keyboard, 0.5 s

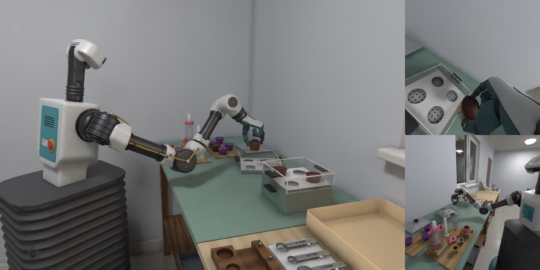R 233 369 1294, 12 99 2, 98 -12 16, 30, tips 15 16 124, 15 76 125, 6 45 63, -10 43 56, -22 42 50. Base. Camera 521, 0 25 97, 100 1 0

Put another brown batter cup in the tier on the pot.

> d25 r22 s113 e17 x15
